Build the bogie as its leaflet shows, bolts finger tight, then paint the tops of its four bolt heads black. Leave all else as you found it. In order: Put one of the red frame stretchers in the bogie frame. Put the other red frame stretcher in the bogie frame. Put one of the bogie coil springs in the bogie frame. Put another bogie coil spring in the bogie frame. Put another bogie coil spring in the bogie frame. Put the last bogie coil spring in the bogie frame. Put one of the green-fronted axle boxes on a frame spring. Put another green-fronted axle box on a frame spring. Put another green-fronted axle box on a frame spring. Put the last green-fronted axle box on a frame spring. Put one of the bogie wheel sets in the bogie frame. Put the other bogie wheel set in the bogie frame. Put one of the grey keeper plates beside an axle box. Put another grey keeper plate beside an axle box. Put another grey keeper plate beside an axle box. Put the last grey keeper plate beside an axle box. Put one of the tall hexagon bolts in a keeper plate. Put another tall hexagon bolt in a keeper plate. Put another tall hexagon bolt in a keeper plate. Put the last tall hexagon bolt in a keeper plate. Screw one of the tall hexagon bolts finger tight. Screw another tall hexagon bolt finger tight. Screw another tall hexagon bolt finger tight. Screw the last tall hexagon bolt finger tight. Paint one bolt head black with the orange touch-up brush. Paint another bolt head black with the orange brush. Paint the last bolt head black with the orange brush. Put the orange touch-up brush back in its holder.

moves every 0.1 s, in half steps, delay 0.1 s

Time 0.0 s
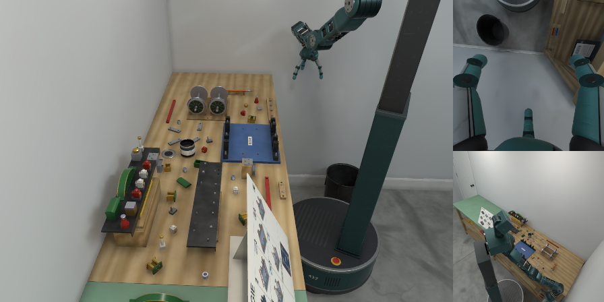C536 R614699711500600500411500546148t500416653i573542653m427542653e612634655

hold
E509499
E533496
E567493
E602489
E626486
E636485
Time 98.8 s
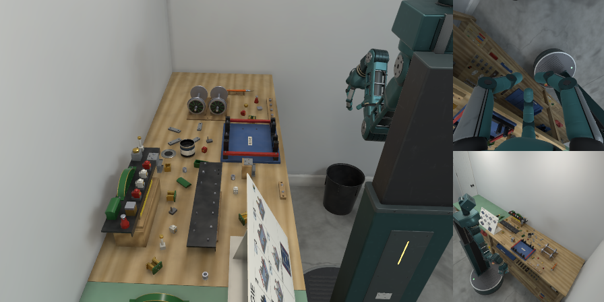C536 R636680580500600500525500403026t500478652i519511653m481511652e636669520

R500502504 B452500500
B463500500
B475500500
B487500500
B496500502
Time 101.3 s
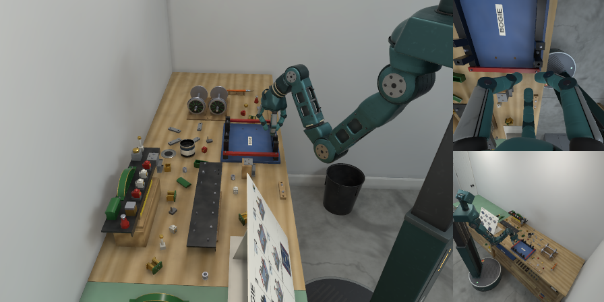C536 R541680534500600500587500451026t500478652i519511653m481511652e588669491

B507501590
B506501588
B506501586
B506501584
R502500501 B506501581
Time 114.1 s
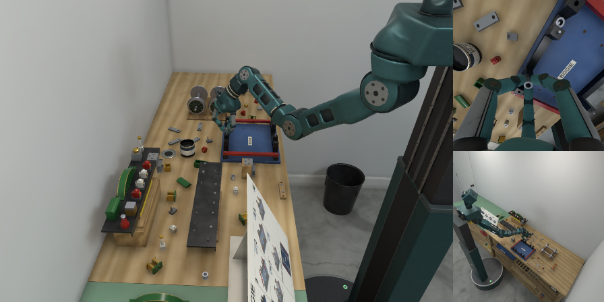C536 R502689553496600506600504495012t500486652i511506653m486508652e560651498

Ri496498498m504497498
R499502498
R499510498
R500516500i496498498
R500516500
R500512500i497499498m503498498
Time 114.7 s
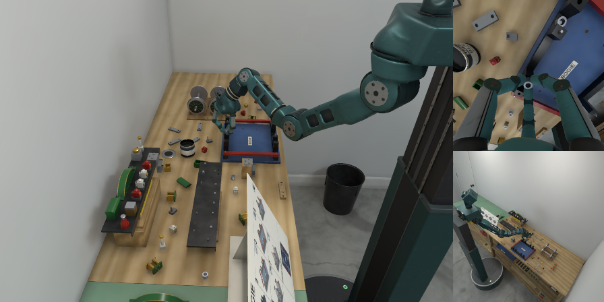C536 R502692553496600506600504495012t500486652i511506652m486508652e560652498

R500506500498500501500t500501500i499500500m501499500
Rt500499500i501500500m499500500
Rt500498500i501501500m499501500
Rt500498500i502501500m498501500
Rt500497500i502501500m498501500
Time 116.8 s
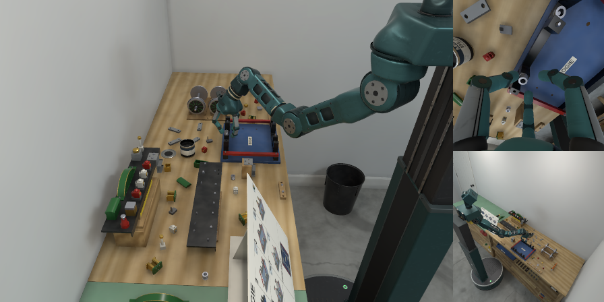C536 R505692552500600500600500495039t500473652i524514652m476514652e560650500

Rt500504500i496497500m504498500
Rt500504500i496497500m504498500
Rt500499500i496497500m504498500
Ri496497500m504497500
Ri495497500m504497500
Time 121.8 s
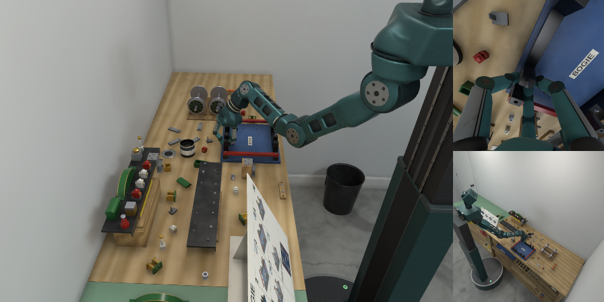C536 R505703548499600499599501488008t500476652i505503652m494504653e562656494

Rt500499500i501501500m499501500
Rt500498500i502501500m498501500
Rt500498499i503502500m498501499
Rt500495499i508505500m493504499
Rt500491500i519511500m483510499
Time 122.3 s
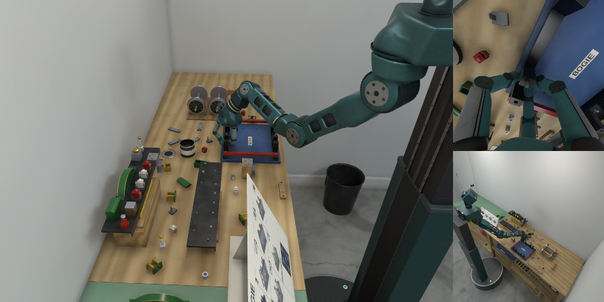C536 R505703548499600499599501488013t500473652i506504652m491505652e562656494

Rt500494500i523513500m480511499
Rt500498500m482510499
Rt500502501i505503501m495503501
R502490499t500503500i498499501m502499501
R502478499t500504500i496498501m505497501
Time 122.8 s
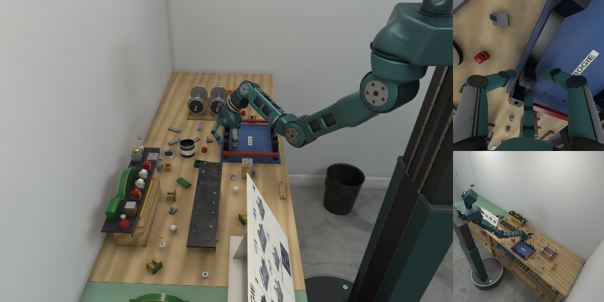C536 R505703548499600499599501488048t500468653i527516652m472516652e562656494

R500460500t500504500i497498500
R500446500t500503500
R500436500
R500440500
R500462500
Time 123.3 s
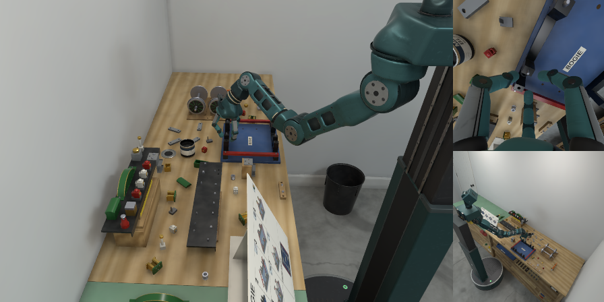C536 R505692548499600499599501488039t500472652i524514652m476514652e561654496

hold
hold
R500500500
R500500497t500502500i498499500m502499500
R500500482497502497500t500505500i496498500m503498500
R501500460496504495500i496498500m504498500
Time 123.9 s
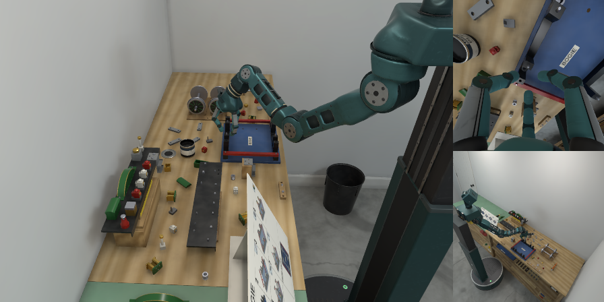C536 R505687548499600499599501488038t500473652i524514652m477513652e560653497

R499500433495506491500t500501500i499500500m501500500
R501500411493508488500t500503499i495497498m504498499
R499500399490508485500t500502500i498499500m501499500
R500500398490508485500t500502499i497498499m502499499
R500500398492508484500t500502499i497499499m503498499
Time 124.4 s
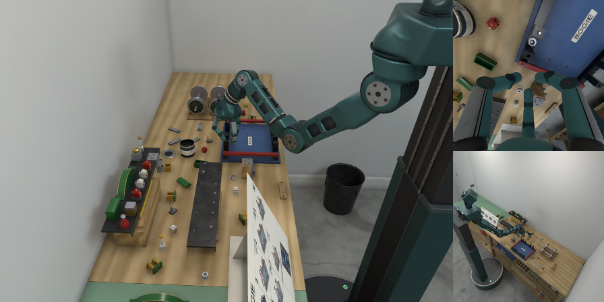C536 R505687528508599493598491482027t500478652i518511652m481511652e558660486

R502504402492506484500t500500501i499500500m501500500
R500522419493504488500t500502500i498499500m502499500
R499542443494502492500i498499500
R500552469t500499500i502501501m499501501
R501546492t500498501
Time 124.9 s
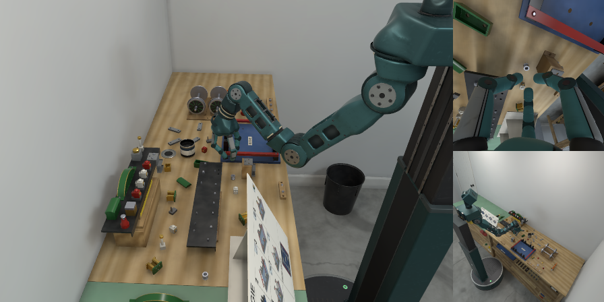C536 R505691508517598487596480479022t500480652i516509651m483510651e558664477

R500528500
R501510502500500500500
R500500500
hold
R500502500
R503514497
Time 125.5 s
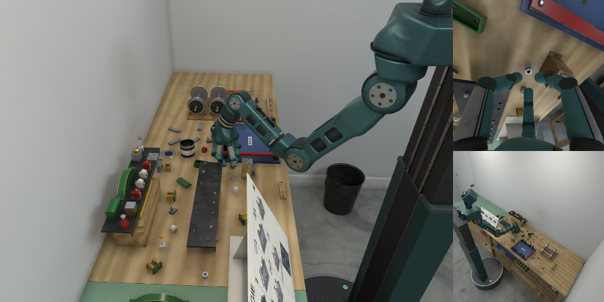C536 R505698507518597486596479479026t500478653i518511652m482511652e560666475

R506526495
R508534494
R508536494
R506536495
R506534495
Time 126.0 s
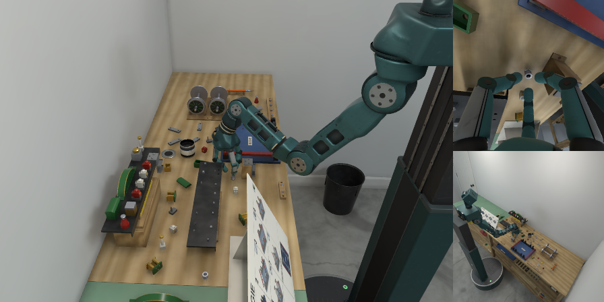C536 R507705505518597486596479479026t500478653i518511652m482511652e563668473

R505526496
R503516497
R502508499
R503504497500502500500
R504502499
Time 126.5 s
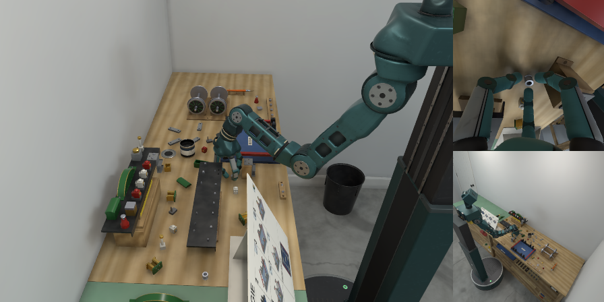C536 R507710505518597487596479480026t500478653i518511652m482511652e565669472

Rt500503500i498499500m502499500
Rt500505500i496498500m504498500
Rt500505500i496498500
Rt500505500i496498500m504498500
Rt500505500i496498500m504498500
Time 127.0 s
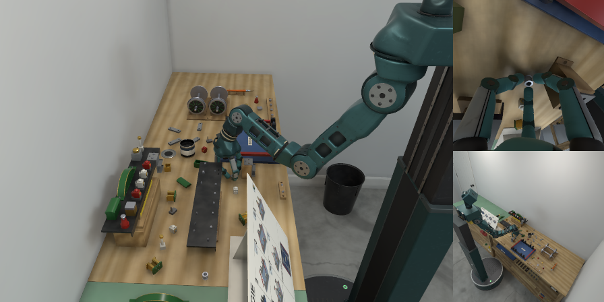C536 R508710505518597487596479479019t500483653i515509652m484509652e565669472

R500500500t500505500i496498500m504498500
Rt500501500i499500500m502499500
Rt500503498i496498498m504498498
hold
hold
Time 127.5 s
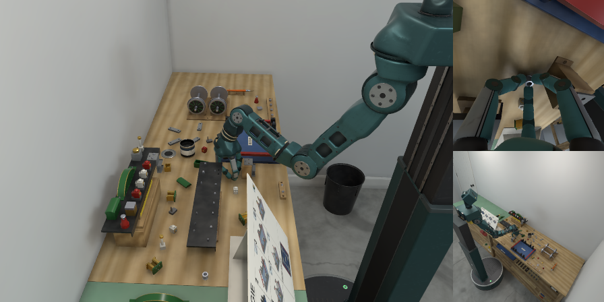C536 R508710505518597486596479479013t500486653i513507653m487508653e565670472

hold
hold
R498494501
R498486501
R497482503
R495478504
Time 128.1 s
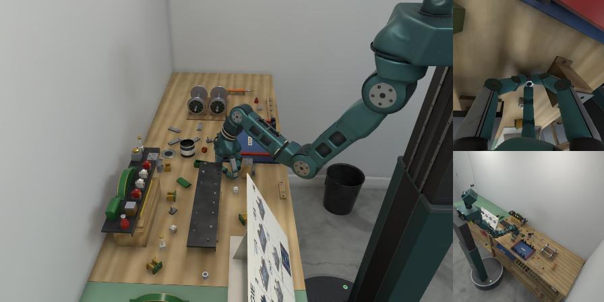C536 R508709505518597486596480479012t500487652i513507653m487508653e565669472

R491456505
R486430509
R490418506
R499420508
R520434530
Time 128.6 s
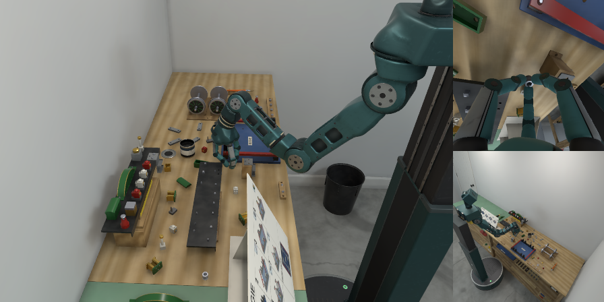C536 R505696506518598486596480479012t500487652i513507653m487508653e560665475

R542448559500498500500
R558472582499496498500
R563490594
R565500597502496499500
R564500595502496499500
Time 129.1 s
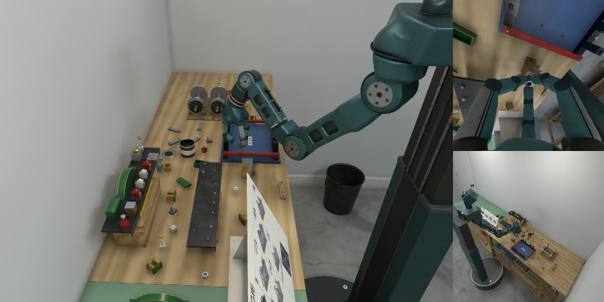C536 R516685521518597486596479480012t500487652i513507653m487508653e561661486

R566500594502494499500
R564498595500494500500
R564500595500494500500
R564500595500492500500
R566500594503490500500
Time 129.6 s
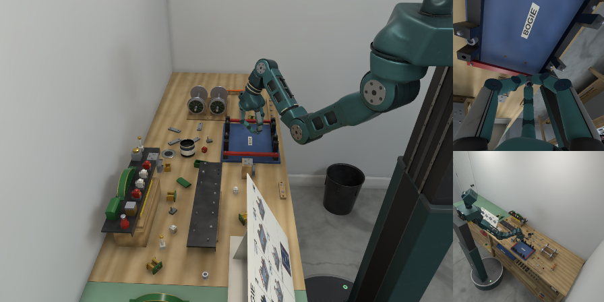C536 R534685548519597487597479485012t500487652i513507653m487508653e569653502

R566498594503490500500
R564498595500490500500
R560500590500490500500
R544512565500492500500
R525522536
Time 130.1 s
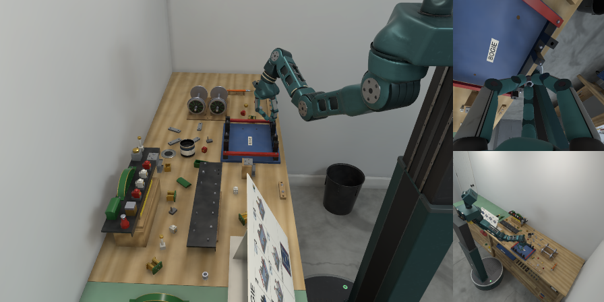C536 R549685570520597489598479493012t500487652i513507653m487508653e575642515

R510518512
hold
hold
hold
R497502500504498505500
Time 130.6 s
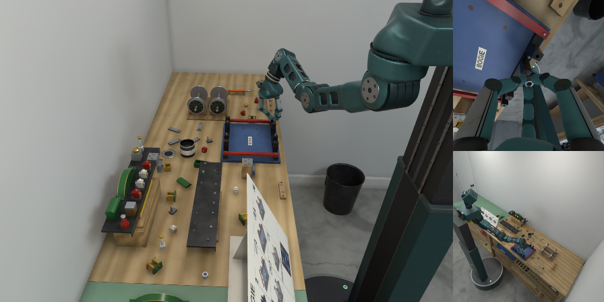C536 R552688575520597489598479495012t500487652i513507653m487508653e577638517

R496504501508498509500
R497504500506500508500
hold
hold
hold
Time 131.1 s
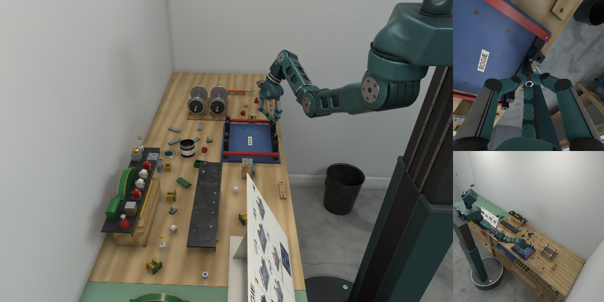C536 R552689575516598493599484495012t500487652i513507653m487508653e578642516

Rt500502499i495498497m504499498
R502502499m505499498
R502508499m505499497
R502516499m505499498
R500516500
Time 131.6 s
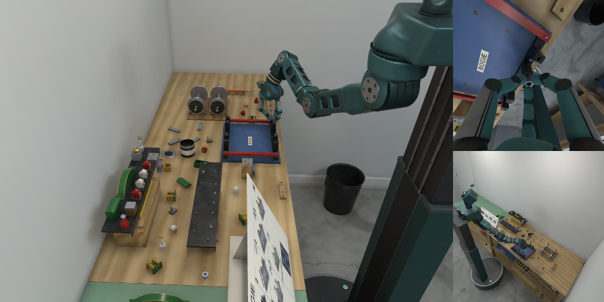C536 R552690575516598493599484495012t500486652i512507652m487507652e578642515

R500512500i497498499m503499499
R500506500t500501500i499499500m501500500
Rt500499500i501500500m499500500
Rt500498500i501501500
Rt500498500i502501500m498501500
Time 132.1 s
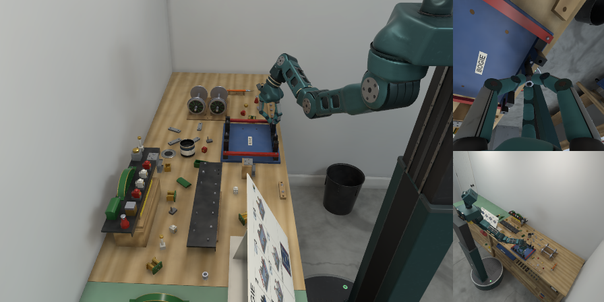C536 R552692575516598493598484495015t500485653i514508652m486508652e578642515

Rt500497500i502501500
Rt500494500i505503500m495503500
Rt500489500i510505500m490506500
Rt500488500i510506500m490506500
Rt500492500m493504500
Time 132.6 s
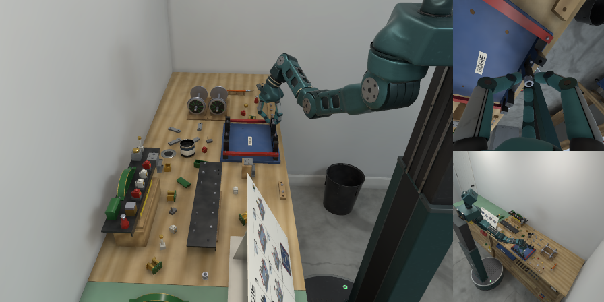C536 R552692575516598493598484495031t500476653i520512652m479512652e578642515

hold
hold
R500500500498500501500
R507502499502500509500
R516500497507500518500
R520502493511500522500
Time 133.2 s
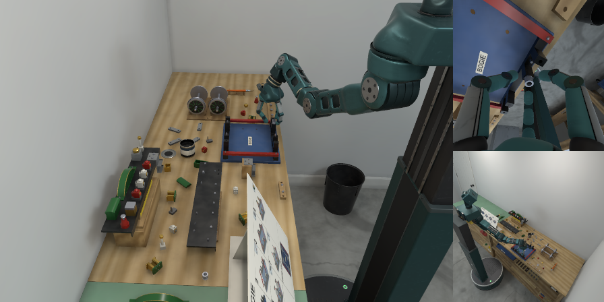C536 R552692575514599493599486495043t500470653i526515652m474515652e579643515

R519500495511500522500
R513502497506498513500
hold
R498500501498500501500
Rt500503500i498499500m502499500
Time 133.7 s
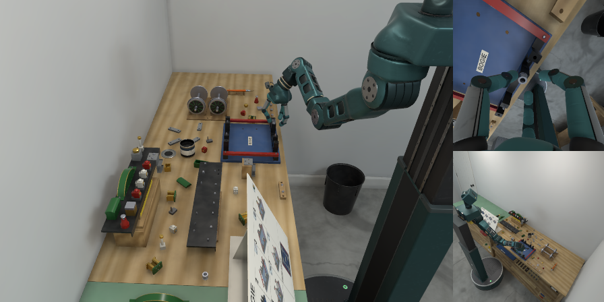C536 R556692574500600500600500495043t500470653i526515652m474515652e586651511

Rt500505500i496498500m504498500
Rt500505500
Rt500505500i496498500m504498500
Rt500505500i496498500m504498500
Rt500501500i496498500m504498500
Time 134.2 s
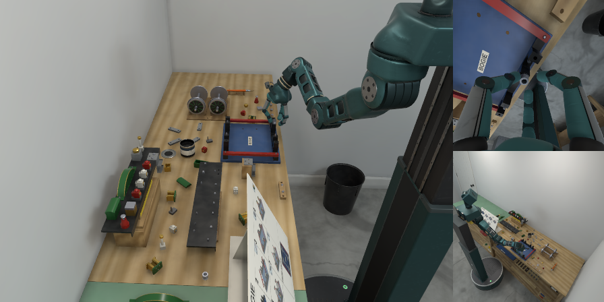C536 R555692574500600499600500495033t500476653i522513652m478513652e586650511

Ri496498500m504498500
Rt500499499i496498500m504498500
Ri496498500m504498500
Ri496497500m504497500
Ri496497500m504497500
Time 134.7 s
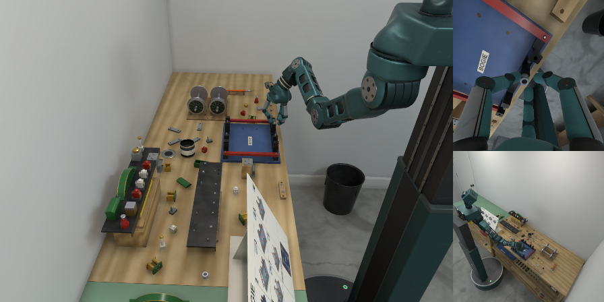C536 R555692574500600499600500495024t500476652i516509653m484509653e586650511

Ri496497500m505497500
Ri495497500m505497500
Ri495497500m505497500
Ri495497500m505497500
Ri495497500m505497500
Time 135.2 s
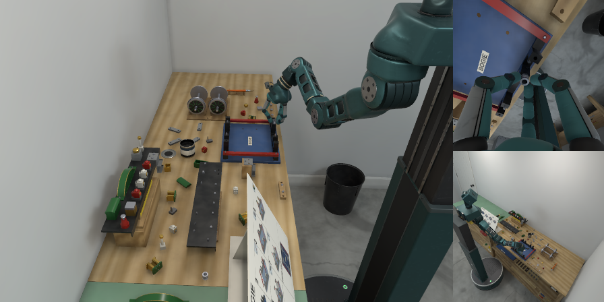C536 R555692574500600499600500495015t500476652i510506653m490506653e586650511

Ri499499499m501499499
Rt500503499i496498497m504498497
hold
Rt500504499i495497498m504497498
hold
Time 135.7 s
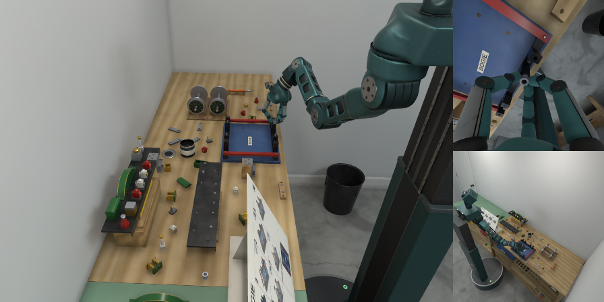C536 R555692574500600499600500495010t500476652i507504652m493504652e586650511

hold
hold
R500494500
R500488500
R500484500
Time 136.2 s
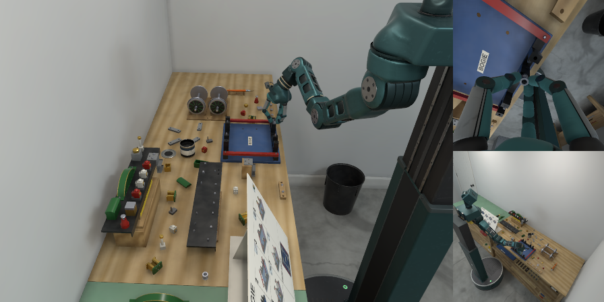C536 R555691574500600499600500495010t500477652i507504653m493504653e586650511

R500486503
R501490520
R500496534
R500500528
R500500513
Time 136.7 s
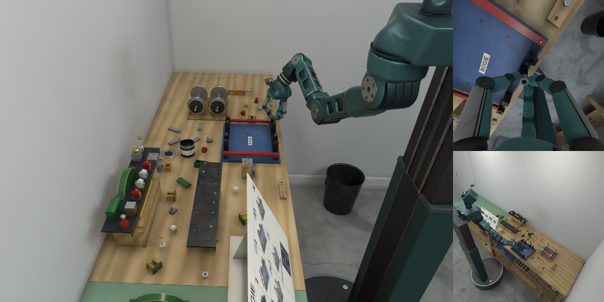C536 R555689579500600499600500495010t500477652i507504653m493504653e585645515

hold
hold
R502508499503498497500
R503516500503496497500
R501528502503496497500
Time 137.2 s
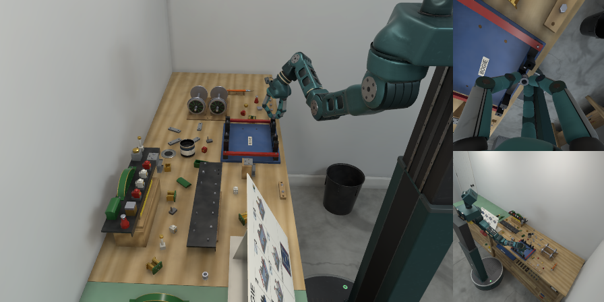C536 R556690579501600500600499496010t500477652i507504653m493504653e585645515

R501532502
R500538500
R500536500
R497528500
R494516500
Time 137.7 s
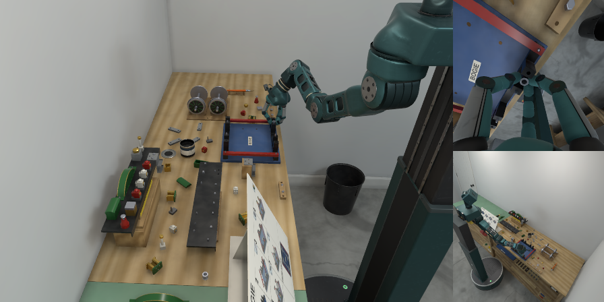C536 R556699580501600501600499497010t500477652i507504653m493504653e585647514

R494510500
R497510500501500502500
R497510500
R497510500
R498512501
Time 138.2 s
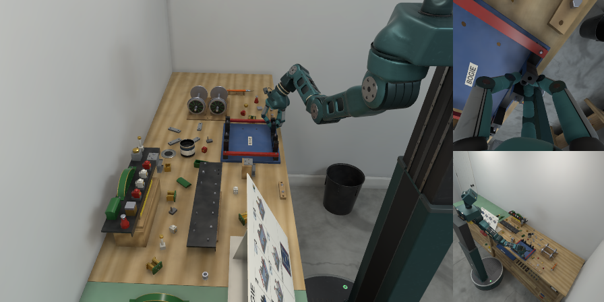C536 R556701580501600502600499497009t500477652i507504653m493504653e585647513

R498512501
R498508501
hold
hold
Rt500501500i498499499m502499499
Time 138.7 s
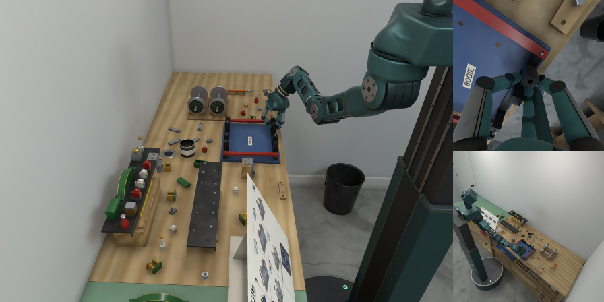C536 R556703580501600502600499497009t500477652i507504653m493504653e585647513

Rt500501500i499500500m500500501
Rt500499500i501501500m499501500
Rt500498500i502501500m499501500
Rt500498500i503502500m498501500
Rt500497499m497502499
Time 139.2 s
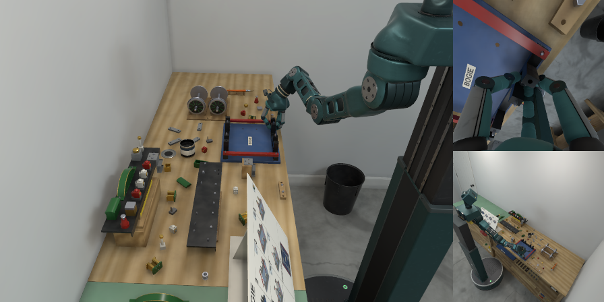C536 R556703580501600502600499497012t500474653i507504652m492505653e585647513

Rt500492500i513508500m488507499
Rt500492500i520512500m481511499
Rt500496500i521512499m481511499
Rt500501500i511506500m492505500
R500494500t500503500i501501501m500500501
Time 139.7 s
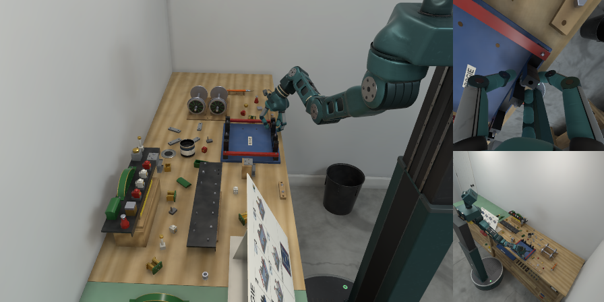C536 R555703580501600502600499497046t500467652i526515652m474515651e585647513

R502484499t500504500i496498501
R500468500t500504500
R500452500t500503500
R500440500
R500436497
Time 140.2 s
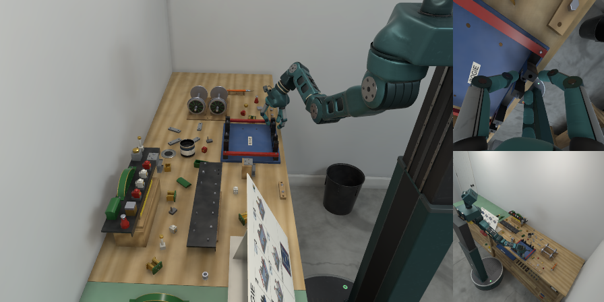C536 R555697580501600502600499497039t500472652i524514652m476514653e585647514

R500450497
R500474500
hold
hold
hold
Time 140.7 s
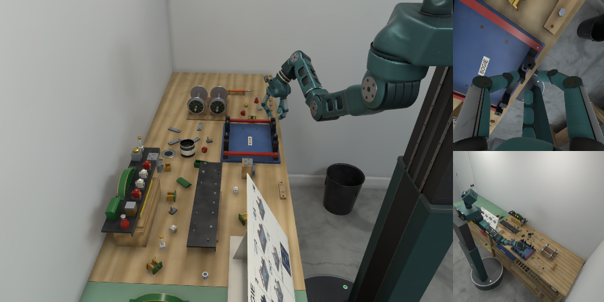C536 R555688580501600502600499497039t500472652i524514652m476514652e585645515

hold
R500496500
R500486500e500484500
R500470500e500468500
R500456500e500454500
R500446497e498450501
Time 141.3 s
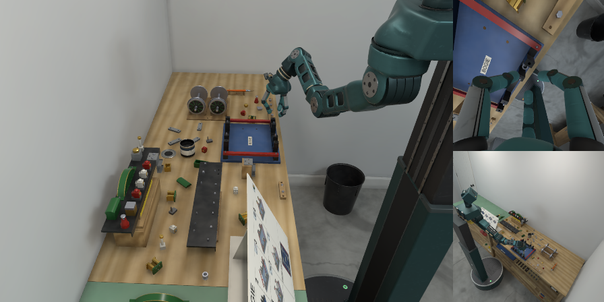C536 R555683580501600502600499497039t500472652i524514652m476514652e585642515

R500440497e500448503
R500444500e500450503
R500452500e500452503
R500456500e500454500
R500456500e500454500
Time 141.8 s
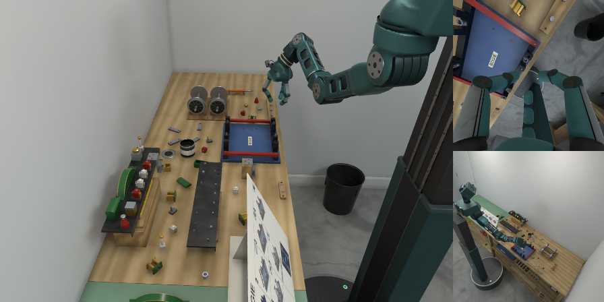C536 R555670580501600502600499497039t500472652i524514652m476514652e585629515

R500454500e500454500
R502458499e500454500
R502468499e500456497
R500484500
hold
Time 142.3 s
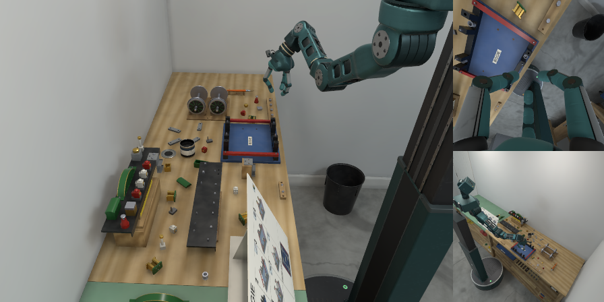C536 R555659580501600502600499497039t500472652i524514652m476514652e585616515

R499500498
hold
hold
hold
E511500
E538500
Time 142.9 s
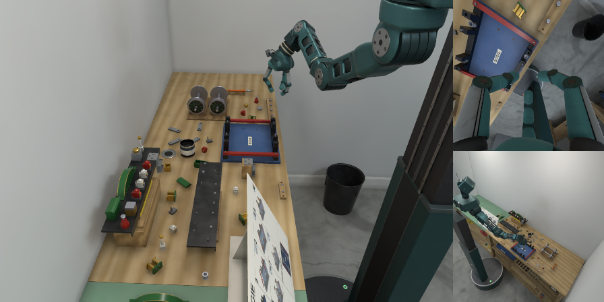C536 R555660580501600502600499497039t500472652i524514652m476514652e585617515

E572500
E602500
E616500
E611500
E587500
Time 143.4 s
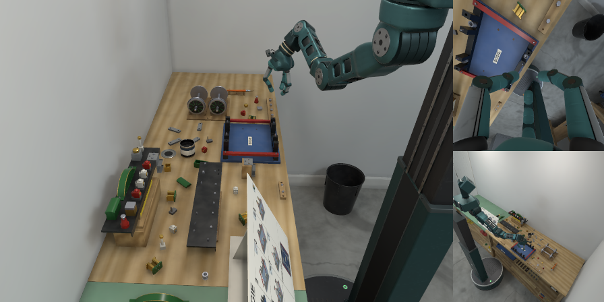C536 R555660580501600502600499497039t500472652i524514652m476514653e585617515

hold
hold
hold
hold
hold
